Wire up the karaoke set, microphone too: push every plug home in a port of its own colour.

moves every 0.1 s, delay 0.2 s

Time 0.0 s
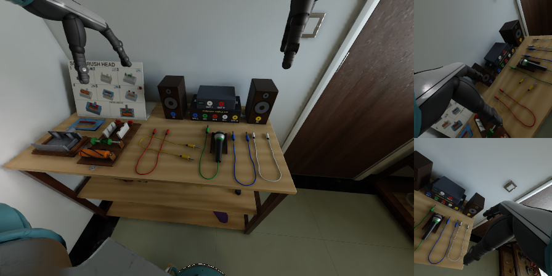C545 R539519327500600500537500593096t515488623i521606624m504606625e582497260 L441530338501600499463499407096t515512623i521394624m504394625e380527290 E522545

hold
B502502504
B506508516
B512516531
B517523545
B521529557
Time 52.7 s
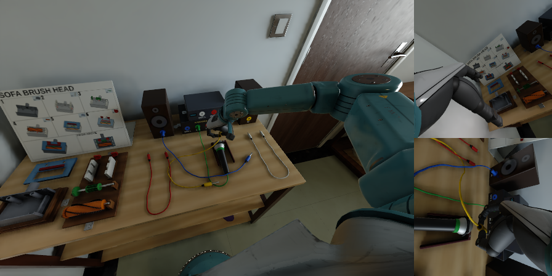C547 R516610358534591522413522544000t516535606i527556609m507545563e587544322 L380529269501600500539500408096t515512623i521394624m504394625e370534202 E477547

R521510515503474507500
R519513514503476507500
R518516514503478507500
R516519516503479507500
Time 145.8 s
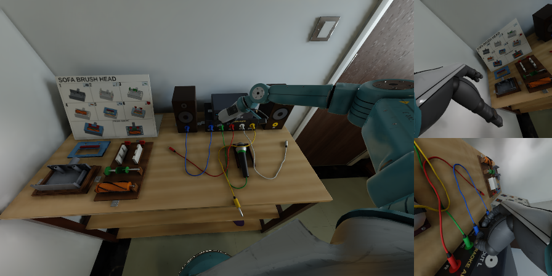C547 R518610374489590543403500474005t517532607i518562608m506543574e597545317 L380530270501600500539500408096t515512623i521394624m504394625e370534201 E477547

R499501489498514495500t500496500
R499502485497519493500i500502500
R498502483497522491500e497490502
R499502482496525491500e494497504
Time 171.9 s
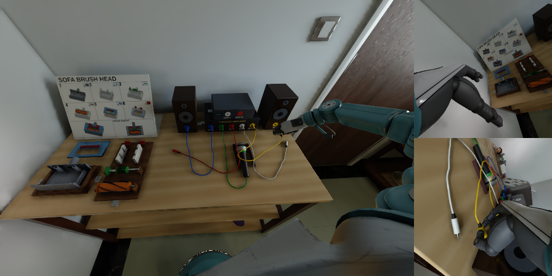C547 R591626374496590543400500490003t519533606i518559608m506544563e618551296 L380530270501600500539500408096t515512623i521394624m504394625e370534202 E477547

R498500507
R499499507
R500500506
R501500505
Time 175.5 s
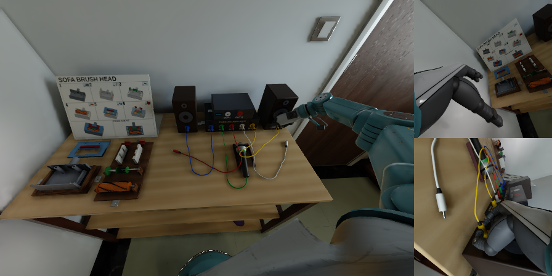C547 R592626387496590543400500491006t521533606i518562609m506545563e606558307 L380530270501600500539500408096t515512623i521394624m504394625e370534202 E477547

R500496499t499498500i500503499m500499505
R501491497t497498500i499502499m500498507
R502485492500503500500m500499509
R504482485501507500500m500500506
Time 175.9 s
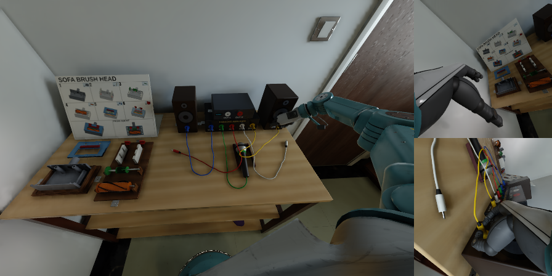C547 R592625387496590543400500491009t521530606i518565608m506544565e606558307 L380530270501600500539500408096t515512623i521394624m504394625e370534202 E477547

R508484474502513500500m500501504
R510489465502517500500t499500501
R511498461502519500500m500500502
R510505463502519500500
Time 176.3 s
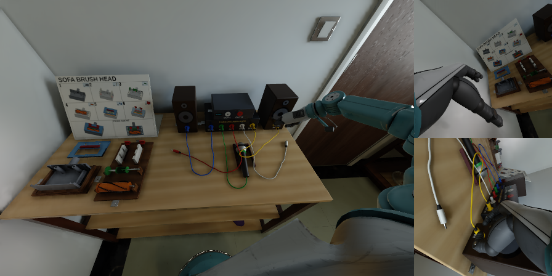C547 R595618379503589545400501505010t518529606i517565608m506544573e617550296 L380530270501600500539500408096t515512623i521394624m504394625e370534202 E477547

R507509472502515500500
R504508483501510500500
R502505492
hold
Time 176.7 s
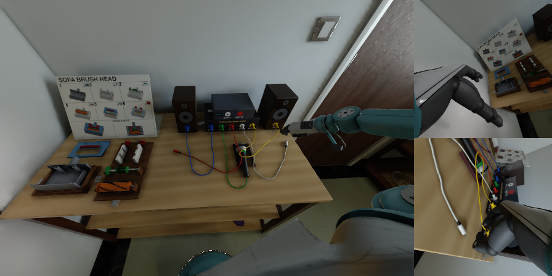C547 R599620365515588546404501529010t518529607i517565608m506543574e626537282 L380530270501600500539500408096t515512623i521394624m504394625e370534202 E477547

hold
hold
hold
R500509501500502501500
R500518501500504501500
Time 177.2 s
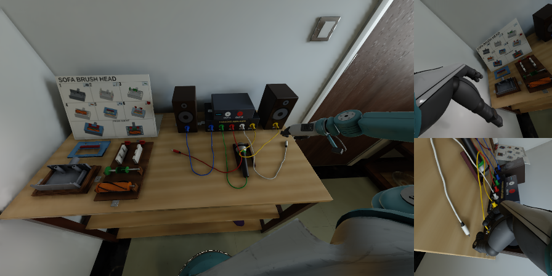C547 R599621364516588545405501531010t518529607i517565608m506543574e626536280 L380530270501600500539500408096t515512623i521394624m504394625e370534202 E477547

R499525501500504500500
R500527500501503500500
R500522499
R500514500500501500500
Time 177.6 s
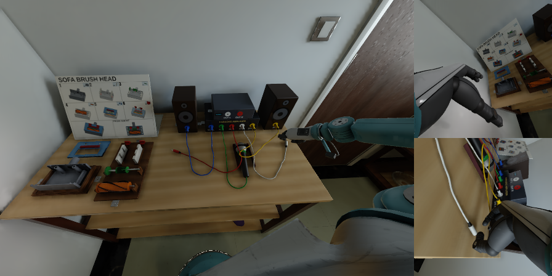C547 R599629364517588544407500536010t518529607i517565608m506543574e626539282 L380530270501600500539500408096t515512623i521394624m504394625e370534202 E477547

R499507501
hold
R500501500
hold
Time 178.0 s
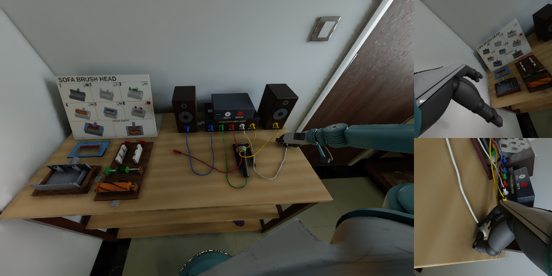C547 R599634364518588544407500537010t518529607i517565608m506543574e625543284 L380530270501600500539500408096t515512623i521394624m504394625e370534202 E477547

Ri500499500
hold
hold
R501500499t500501500i500498500
Rt500505500i501495500
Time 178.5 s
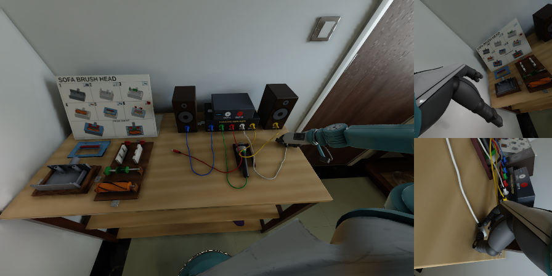C547 R599634364518588544407500537010t518529607i517565608m506543574e625544284 L380530270501600500539500408096t515512623i521394624m504394625e370534202 E477547

R500500499500500500500i501495500
Ri501495500
Ri500495500
Rt500502500i500495500
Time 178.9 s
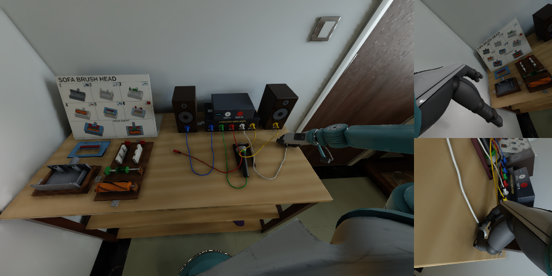C547 R599634364517588544407500537004t518533607i518560608m506543574e625544284 L380530270501600500539500408096t515512623i521394624m504394625e370534202 E477547

Rt500498499i500499499
Rt501502497i501497497m500500498
Rt501506496i501494496m500500497
R500500501m500500497
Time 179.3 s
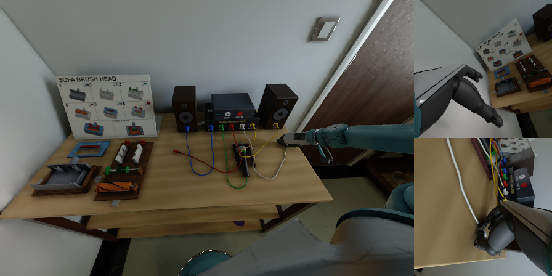C547 R599634364518588544407500537003t518533607i518557608m506543574e625544284 L380530270501600500539500408096t515512623i521394624m504394625e370534202 E477547

Rt500502499i501497499m500500497
Rm500500497
R500500500m500500497
Rm500500497
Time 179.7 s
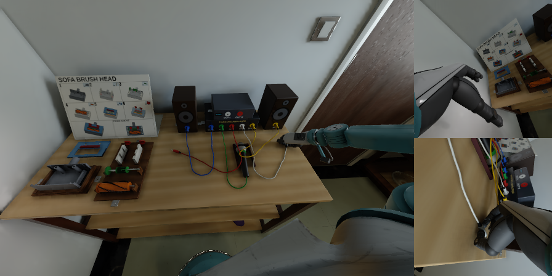C547 R599634364518588544407500537001t518534606i519557607m507543571e625544284 L380530270501600500539500408096t515512623i521394624m504394625e370534202 E477547

Ri500497499m500500497
hold
R500498500m500500497
R499494502499501500500
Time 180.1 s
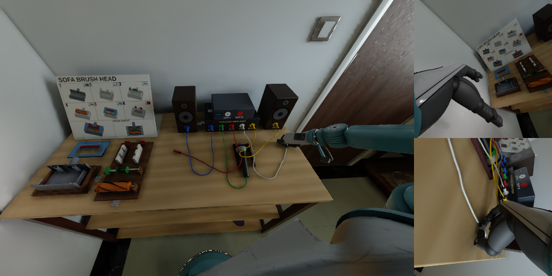C547 R599634364518588544407500537001t518534606i519557608m507543567e625544284 L380530270501600500539500408096t515512623i521394624m504394625e370534202 E477547

R496487502499500500500t500503499i501495498m500501498
R492479502
R485471503500497500500
R477466504500495501500
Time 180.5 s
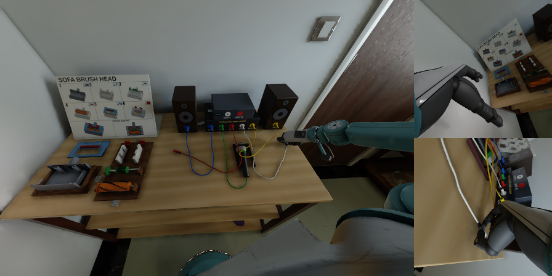C547 R598630365518588543407500537002t518534606i519557608m507544564e625543283 L380530270501600500539500408096t515512623i521394624m504394625e370534202 E477547

R466469505499494501500
R456474507499492500500
R448483508499490500500
R445490509499490501500
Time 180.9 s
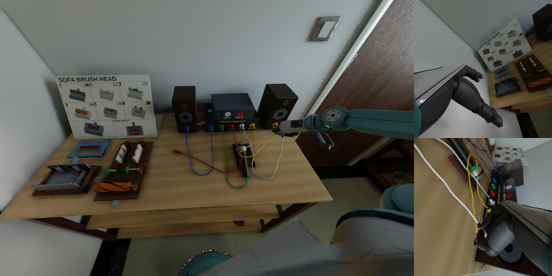C547 R586617367514589544405500530002t518534606i519557608m507544564e626539282 L380530270501600500539500408096t515512623i521394624m504394625e370534202 E477547

R444495509499490501500
R443496509499489501500
R443494509499489500500
R444491509499490500500
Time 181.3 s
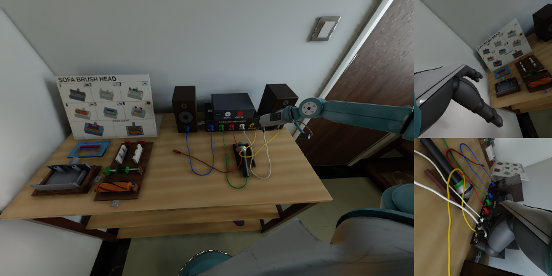C547 R562613370507589544401500515002t518534606i519557608m507544564e621544291 L380530270501600500539500408096t515512623i521394624m504394625e370534202 E477547

R446487509499490500500e474510530
R448485509499490501500
R456487510500492501500
R467492510500494500500t500504498m500501499
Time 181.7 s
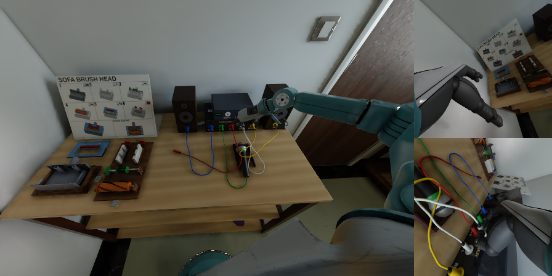C547 R538608374500590543400500500002t518534606i519557608m507544564e611551303 L380530270501600500539500408096t515512623i521394624m504394625e370534202 E477547

R480496509500496500500
R490499507
R497501504
R500500502500500500500
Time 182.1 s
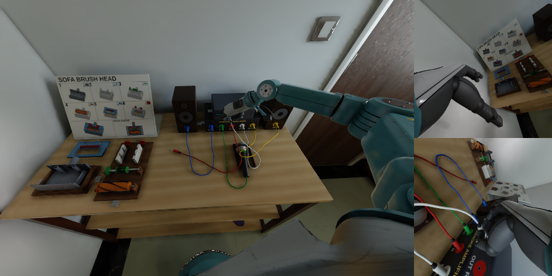C547 R526605378496590543400500492002t518534606i519557608m507545563e602553312 L380530269501600500539500408096t515512623i521394624m504394625e370534202 E477547

R500500500
hold
hold
R501501500
hold
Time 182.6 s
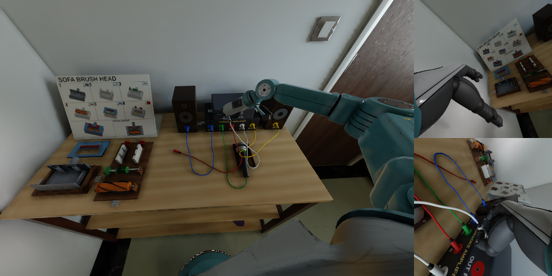C547 R525606379496590543400499491002t518534606i519557608m507545563e600554313 L380530270501600500539500408096t515512623i521394624m504394625e370534202 E477547

R501501501
R500501503
R499500504
R499500504
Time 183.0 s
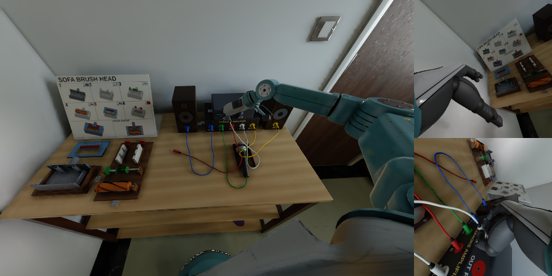C547 R525606379496590543400499492002t518534606i519557608m507545563e600554313 L380530270501600500539500408096t515512623i521394624m504394625e370534202 E477547

R500499504
R500499504
hold
Ri501495497
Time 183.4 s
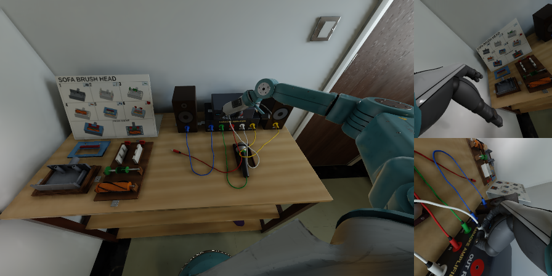C547 R525606381496590542400499491002t518534606i519557608m507545563e599554314 L380530269501600500539500408096t515512623i521394624m504394625e370534202 E477547

Rt500505498i501494497
Rt500506497i501493496
R500500501t500508497i501492496
Rt500509496i501491495
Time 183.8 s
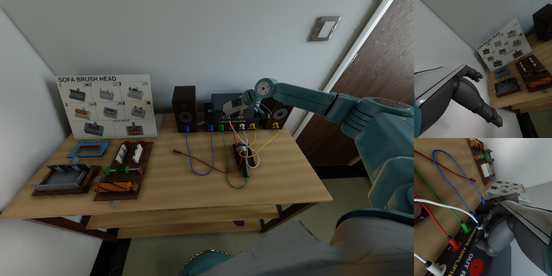C547 R525606381496590542400499491002t519534606i519556608m507545563e599554314 L380530270501600500539500408096t515512623i521394624m504394625e370534202 E477547

hold
hold
R500500504t500511494i502489493
R500500506t501516491i503485490
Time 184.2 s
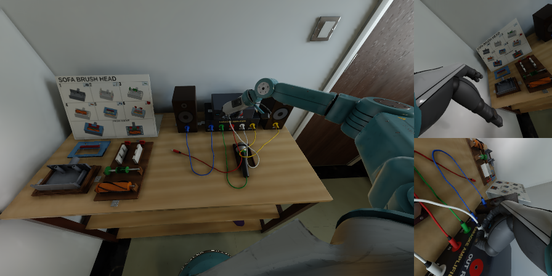C547 R525606381496590542400499491002t519534607i519556608m507545563e599554314 L380530270501600500539500408096t515512623i521394624m504394625e370534202 E477547

R500500507t501517491i503484490
R500500508t501517490
hold
hold
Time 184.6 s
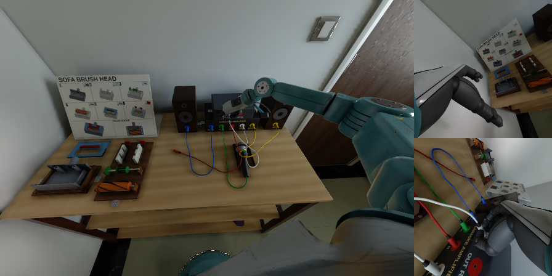C547 R525606382496591542400500491002t519534607i519556608m507545563e598554315 L380530270501600500539500408096t515512623i521394624m504394625e370534202 E477547

R501499503
hold
R500500500500500500500
hold
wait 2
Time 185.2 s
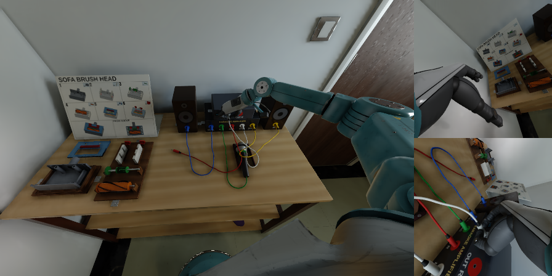C547 R525606383496590542400500491002t520534607i519556608m507545563e597555315 L380530270501600500539500408096t515512623i521394624m504394625e370534202 E477547

Rt499515492i503486491
Rt499506497i501494497
Rt500499500i500501500
hold
Rt500498500i500502500
R500501501t500497500i500502500
Rt500496501i499503500
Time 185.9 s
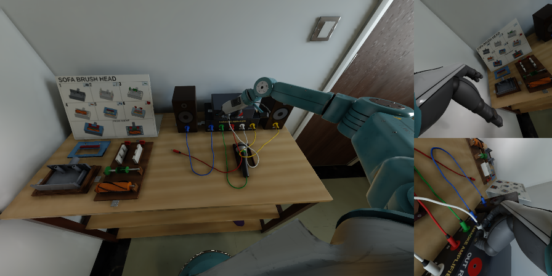C547 R525606383496591542400500491003t520533607i518557608m507545563e597555315 L380530270501600500539500408096t515512623i521394624m504394625e370534202 E477547

Rt500497500
R500500499t499501500i500503500m500499505
R501500495t498502499m500499506
R502500490m500500506
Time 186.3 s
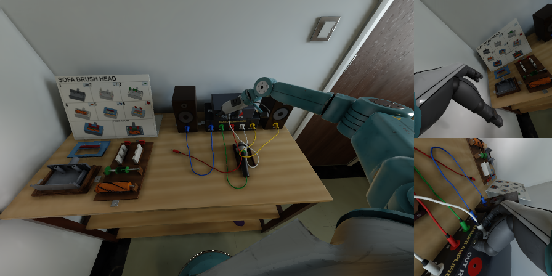C547 R525606383496591542400500491008t520530607i518560608m507545563e597555315 L380530269501600500539500408096t515512623i521394624m504394625e370534202 E477547

R501501487m500500506
R500502485m500499505
R500501489
R500500496t499500500m500500502
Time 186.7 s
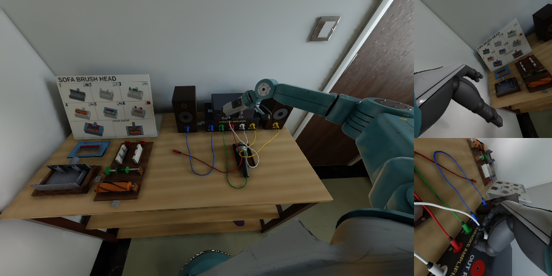C547 R525606380496590542400500491007t518531606i518562608m507545570e600554313 L380530270501600500539500408096t515512623i521394624m504394625e370534202 E477547

hold
Rt500502500i500498499
Rt500505500i500494499
Ri500495500
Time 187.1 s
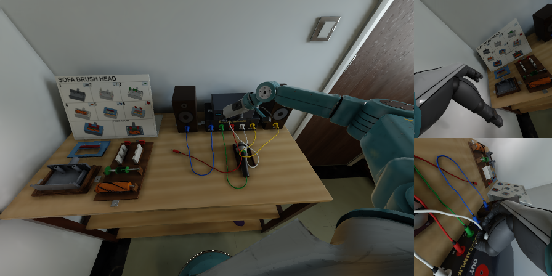C547 R525607377496591542400500491007t518531606i518562608m507544574e601554312 L380530270501600500539500408096t515512623i521394624m504394625e370534202 E477547

R500500500i501495500
Ri501495500
Rt500501500i501495500
Rt500502500i500496500
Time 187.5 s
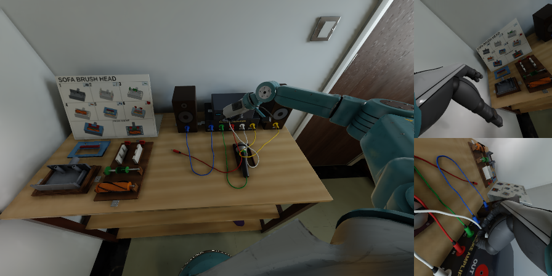C547 R525607377496591542400500491000t518536606i519556608m507544574e601554312 L380530270501600500539500408096t515512623i521394624m504394625e370534202 E477547

Rt500500499i500498499
Rt501506496i501493496m500500498
Rt501512493i502488492m500500497
Rt502515492i503486491m500500497
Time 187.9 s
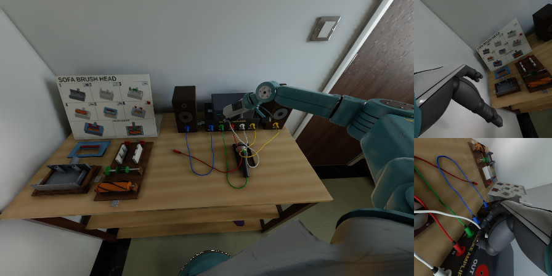C547 R525607377496591542400500491000t518536607i519553608m507544574e601554312 L380530270501600500539500408096t515512623i521394624m504394625e370534202 E477547

R500500502m500500497
R500499505m500500497
R500498508m500500497
R500497510i503487491m500500497
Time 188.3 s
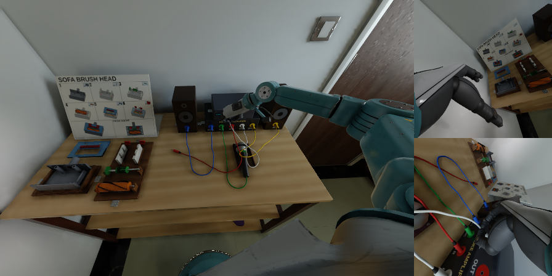C547 R525607377496591542400500491000t518537606i519552608m507544570e601554312 L380530270501600500539500408096t515512623i521394624m504394625e370534202 E477547

R501497512t502514492m500500497
R501497513t501515492i503486491m500500497
R501498513m500500497
R500497514
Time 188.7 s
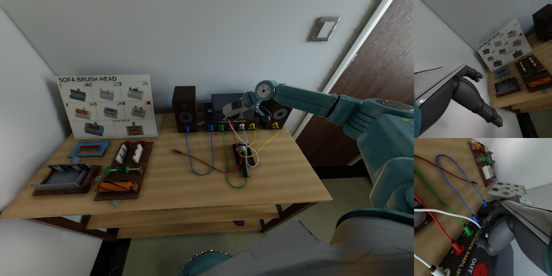C547 R525607379496591542400500491000t518538605i519552607m507544566e600554313 L380530270501600500539500408096t515512623i521394624m504394625e370534202 E477547

R500497515m500501498
hold
hold
R501498506
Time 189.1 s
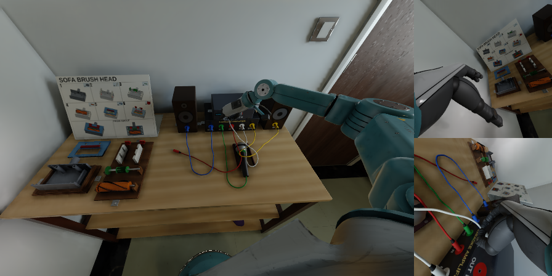C547 R525607379496591541400500490000t518538605i519552607m507545563e599555314 L380530270501600500539500408096t515512623i521394624m504394625e370534203 E477547

R501500500
R501500499t501510495i502491494m500499502
Rt500502498i500502498m500497505
Rt500496500i499509500m499499509
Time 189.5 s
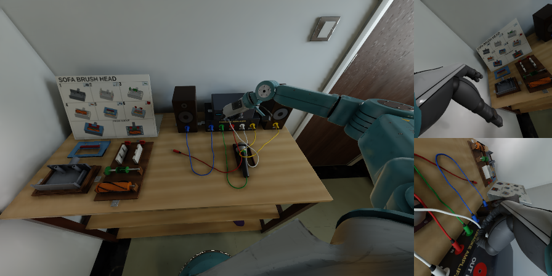C547 R525606378496590543400500491000t518538606i519551608m507545563e600554313 L380530270501600500539500408096t515512623i521394624m504394625e370534202 E477547

Rt500495501i499510500m499500508
Rt500494502i499509501
Rt499497501i499503501
Rm500500502
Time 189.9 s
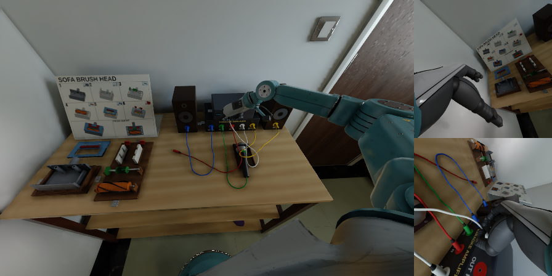C547 R525606378496591542400499491003t518534606i518560607m506543572e601554312 L380530270501600500539500408096t515512623i521394624m504394625e370534202 E477547

R500500499t500497500i500502500
R500497499t500497500
R500493498
R496489495500498500500
R490488492501495500500
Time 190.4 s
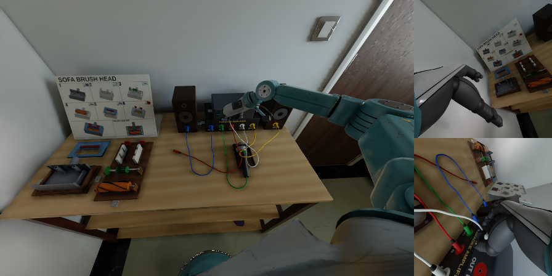C547 R525606378496591542400500491008t518530606i518564608m506544574e601554312 L380530270501600500539500408096t515512623i521394624m504394625e370534202 E477547

R480492489501490500500
R471499486501485500500
R462508483501480500500e478507513
R456515482501477500500e470510516
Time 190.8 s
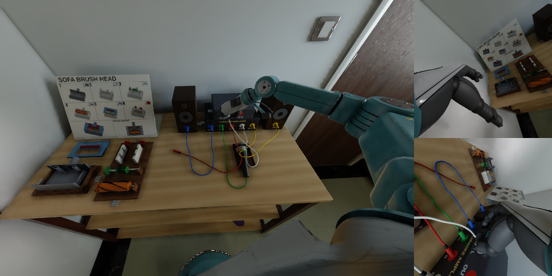C547 R521602375493590543401500484010t518529607i518564608m506544574e600554313 L380530270501600500539500408096t515512623i521394624m504394625e370534202 E477547

R452517481501475500500e464514516
R452518481501475501500e460516515
R452518481501475501500e457515513
R452517481501475501500e452514511
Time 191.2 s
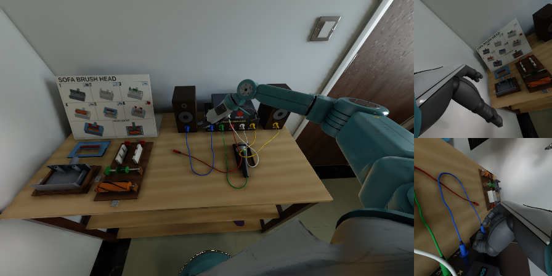C547 R502607367479590539412500452010t518529607i518564608m506544574e588558319 L380530270501600500539500408096t515512623i521394624m504394625e370534202 E477547

R452516482501475501500e447512508
R453516483501475501500e444510505
R457515484501477501500e445507501
R463513487501481501500
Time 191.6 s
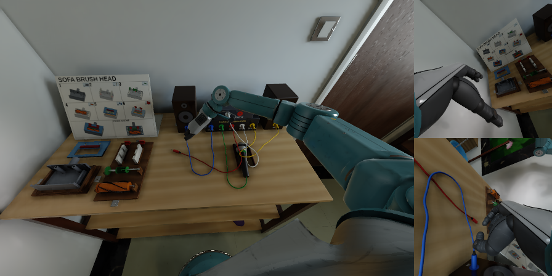C547 R481614359465589530436500423010t518529607i518564608m506544574e567564324 L380530270501600500539500408096t515512623i521394624m504394625e370534202 E477547

R474509490501487501500
R484507494500492500500
R493504498500496500500
hold
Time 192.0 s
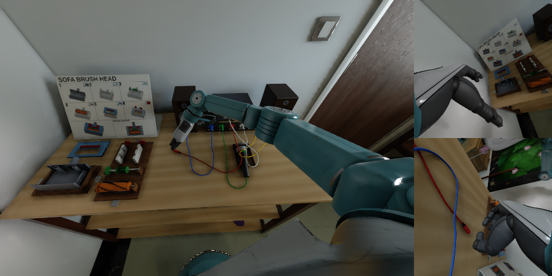C547 R465620352456588519460500408010t518529607i518564608m506544574e546566324 L380530270501600500539500408096t515512623i521394624m504394625e370534202 E477547

hold
hold
hold
R500509501
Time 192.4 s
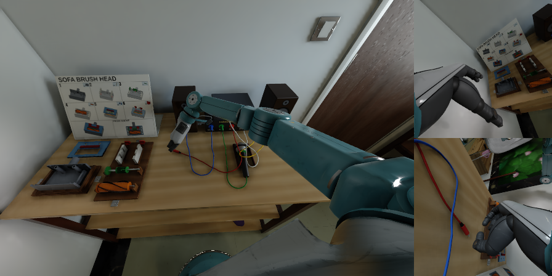C547 R463621352455588517463500407010t518529607i518564608m506544574e543566323 L380530270501600500539500408096t515512623i521394624m504394625e370534202 E477547

R501518501
R501525501
R500527501501499500500
R500522500
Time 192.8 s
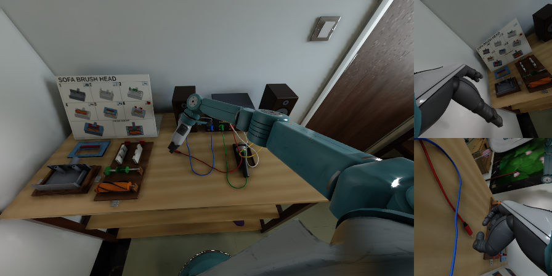C547 R463625352456588517463499407010t518529607i518564608m506544574e541568322 L380530270501600500539500408096t515512623i521394624m504394625e370534202 E477547

R500514500
R500507500
hold
hold
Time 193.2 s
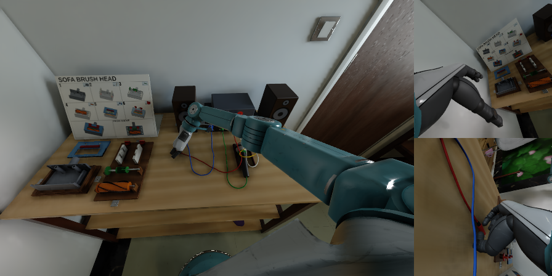C547 R463634352455588517464500407010t518529607i518564608m506544574e537571320 L380530269501600500539500408096t515512623i521394624m504394625e370534202 E477547

Rt500503500i500497500
Rt500505500i500495500
hold
Ri500495500
Rt500502500i501495500
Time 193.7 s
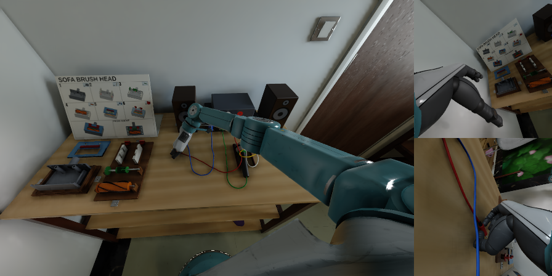C547 R463634352455588517464500407005t518532607i518561608m506544574e537572319 L380530270501600500539500408096t515512623i521394624m504394625e370534202 E477547

Ri501495500
Rt500499499i500499499
Rt501503497i501496497m500500497
Rt501507495i501494495
